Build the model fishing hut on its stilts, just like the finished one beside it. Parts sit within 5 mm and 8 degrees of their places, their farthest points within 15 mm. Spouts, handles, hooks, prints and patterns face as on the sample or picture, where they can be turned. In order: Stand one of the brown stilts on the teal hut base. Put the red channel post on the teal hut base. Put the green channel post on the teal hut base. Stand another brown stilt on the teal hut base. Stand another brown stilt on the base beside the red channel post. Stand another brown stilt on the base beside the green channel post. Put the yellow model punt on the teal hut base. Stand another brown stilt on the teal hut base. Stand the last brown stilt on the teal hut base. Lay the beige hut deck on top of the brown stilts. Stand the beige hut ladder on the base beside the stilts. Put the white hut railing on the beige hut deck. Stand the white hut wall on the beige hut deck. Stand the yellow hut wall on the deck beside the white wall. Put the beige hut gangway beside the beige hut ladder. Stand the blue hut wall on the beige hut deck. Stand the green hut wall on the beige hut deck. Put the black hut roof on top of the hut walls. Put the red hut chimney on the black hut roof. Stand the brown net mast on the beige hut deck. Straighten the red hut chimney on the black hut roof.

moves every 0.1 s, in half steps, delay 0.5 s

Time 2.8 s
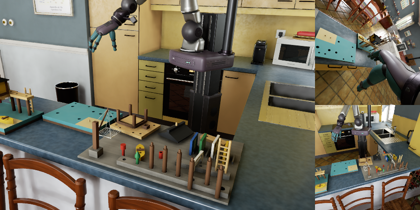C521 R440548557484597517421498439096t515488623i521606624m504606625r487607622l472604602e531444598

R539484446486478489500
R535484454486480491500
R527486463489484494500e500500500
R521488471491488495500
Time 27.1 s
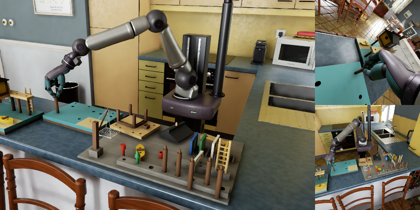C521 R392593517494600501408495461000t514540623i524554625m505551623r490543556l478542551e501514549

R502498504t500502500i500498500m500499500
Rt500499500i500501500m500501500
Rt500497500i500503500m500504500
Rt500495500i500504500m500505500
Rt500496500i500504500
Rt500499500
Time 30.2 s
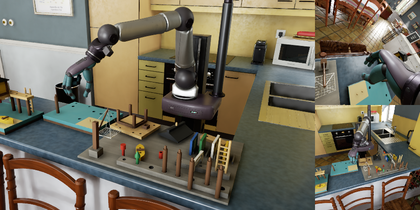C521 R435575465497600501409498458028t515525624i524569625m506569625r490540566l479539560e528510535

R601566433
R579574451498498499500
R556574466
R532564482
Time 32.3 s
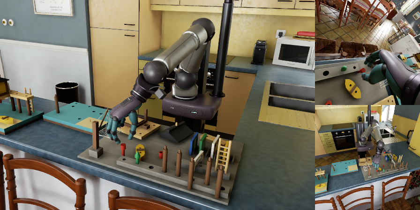C521 R477599435500600500410500456028t515525624i524569625m506569625r490540566l479539560e548519520

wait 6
R499504504
R499512504
R497520503
R499526502
R497528503
R499526504t500504500i500495500m500495500
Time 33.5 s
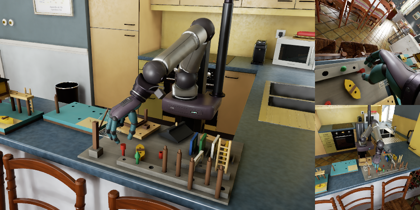C521 R476599435500600500410500456028t515525624i524569625m506569625r490540566l479539560e548519519

R499520504
R500512503i500495500m500495500
Rt500503500i500495500m500495500
Rt500503500i500495500m500495500
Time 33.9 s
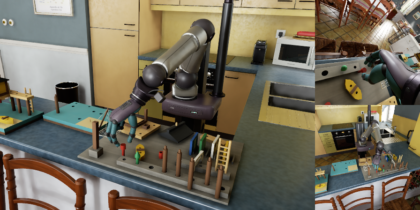C521 R476603435500600500410500456028t515525624i524569625m506569625r490540566l479539560e548520519

Rt500503500i500495500m500495500
Rt500503500i500495500m500495500
Rt500503500i500495500m500495500
Rt500499500i499494500m500500499
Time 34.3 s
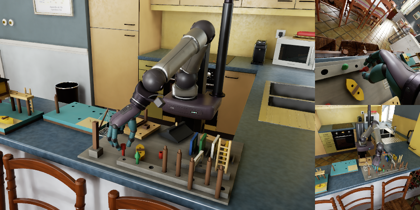C521 R476606435500600500410500456020t515529624i524564625m506564625r490540566l479539560e548521517

Rt500504499i499498499m500498499
Rt501510497i499497498m500496498r500501498l500500498
Rt502515496i499497498m500494498r500500497
Rt501511497m500495498l501500497
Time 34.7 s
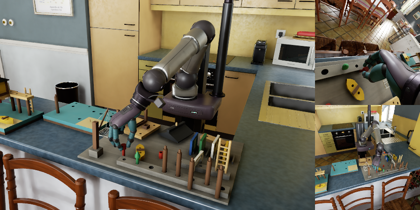C521 R476606435500600500410500456012t515531624i524558626m506558626r490540566l479539560e548521517

Ri499495498m499494497r500500497
Rr500500497l501501497
R499492502t501510497
R497482503t501511497r500500497l500500498
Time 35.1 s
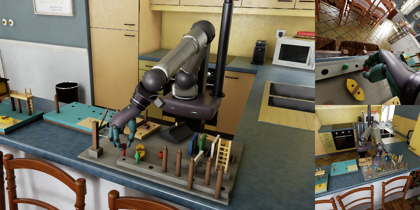C521 R476606435500600500410500456010t515532624i524557625m506557625r490540564l479539558e548522517

R497466503l500500498
R498448506r500501497l500500498
R496428517l500501498
R494412536t501512496m500493497r500501498l500501498
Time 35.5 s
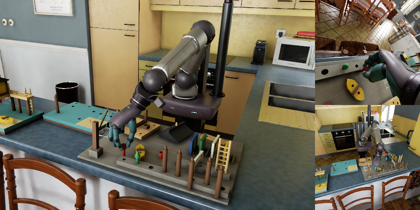C521 R476606435500600500410500456009t515532624i524556625m506557625r490540561l479540555e548521517

R488404565i499495498r500501498
R483406597r500501499l500501499
R475420626i498494498r500501499
R465436644501502498500r500502499
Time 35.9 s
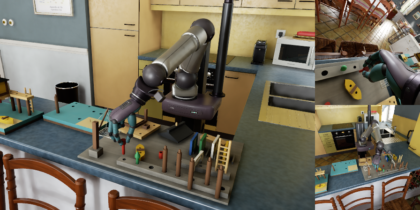C521 R476600435500600500410500456009t515533624i524556625m506557625r490540558l479540553e548520519

R456452655t500513497
R448468659t500513496m500492497
R440480660
R432490659
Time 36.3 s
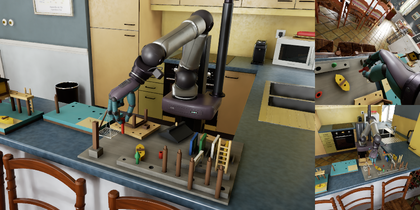C521 R474583449499600499410499456009t515533624i524556625m506557625r490541556l478541551e547509534

R426496654500502500500
R419502651
R413508645
R405516642
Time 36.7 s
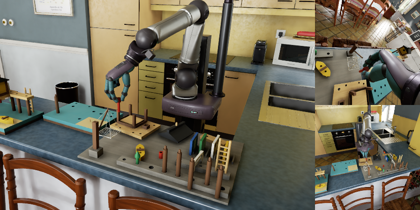C521 R467577472500600500410500457009t515533624i524557625m506557625r490543556l478542551e546502550

R397520636502502501500
R391524631
R385530623502502501500
R381534617
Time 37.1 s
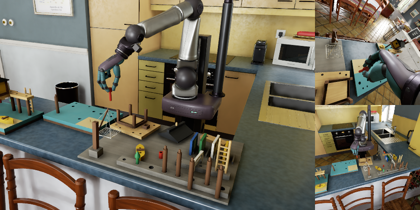C521 R452577501500600499409500458009t515533624i524557625m506557626r490543556l478542551e542498568

R379540611
R381542602500502500500
R391544587e393534464
R405546572e401536476
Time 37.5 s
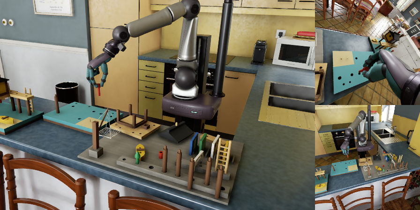C521 R437580520500600500409500459009t515533624i524557625m506557626r490543556l478542551e539498566

R426544553e419532486
R447540540
R468532523
R484522513
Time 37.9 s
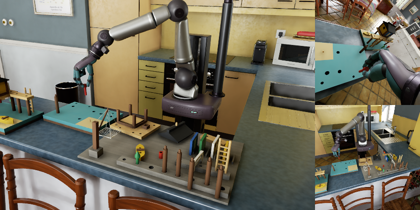C521 R416587538501600500409501459009t515533624i524557625m506557626r490543556l478542551e524502557

R495512506
R500504503
Rt499513496m500491495r499500500
hold
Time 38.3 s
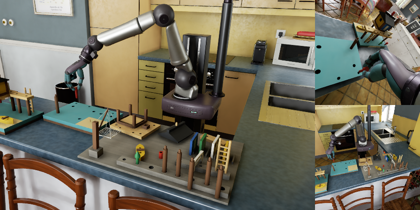C521 R403595548501600500409501460009t515533624i524557625m506557626r490543556l478542551e507508554

hold
hold
hold
hold
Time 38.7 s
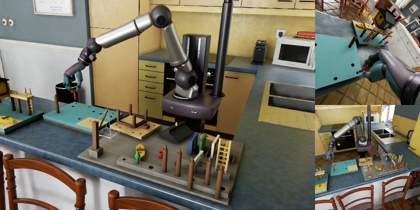C521 R402597548500600500409500460009t515533624i524557625m506557626r490543556l478542551e506509554

R504500501
Ri499495499
hold
hold
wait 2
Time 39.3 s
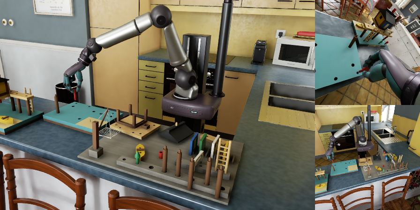C521 R402597548500600500408500460009t515533624i524557625m507557625r490543556l478542551e506509554

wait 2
R504506501499500504500
R506514502498500506500
R507520503498500506500
R506518505499500504500
R505516504
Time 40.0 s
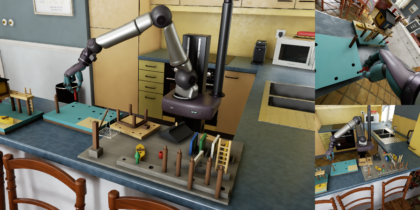C521 R403597548500600500408500460009t515533624i524557626m507557625r490543556l478542551e506509554

R503514503
R502512501
R502512501
hold
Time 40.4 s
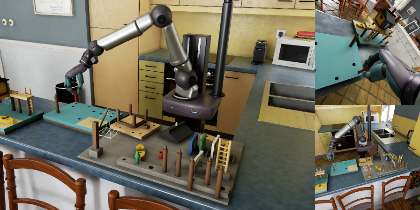C521 R403600548497600499409497460009t515533624i524557626m507557625r490543556l478542551e506508555

hold
hold
hold
hold
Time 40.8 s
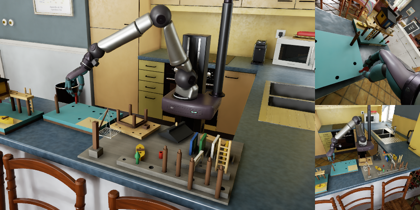C521 R403602548497600499409497460009t515533624i524557626m507557625r490543556l478542551e505509555

R502504501
R502506501
R502508501
R502508501
R502510501
R502510501
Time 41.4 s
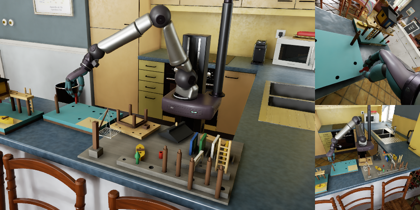C521 R403603548497600499409497460009t515533624i524557626m507557625r490543556l478542551e505509555

R502510501
R502508501
hold
hold
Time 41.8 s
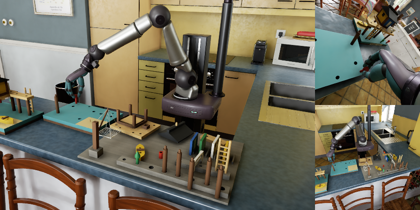C521 R403604548497600499409497460009t515533624i524556626m507557625r490543556l478542551e505509555

R502500501
R503498500t500510497i499496499m499493497
Rt500503499i500499499m500498499
Rt500499500i500501500m500501500
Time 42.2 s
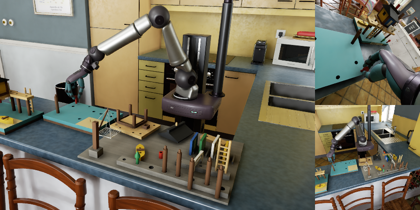C521 R403605548497600499409497460009t515533624i524556626m507557625r490543556l478542551e504509555

R502498501t500497500i500503500m500503500
Rt500495500i500505500m500505500
Rt500493500i500510500m500509500r500498504l500499501
R502498501499500502500t500497500i500508500m500507500r500499504l501498505
Ri500504500m500504500r500498507l500499504
Rt500502500l501499503
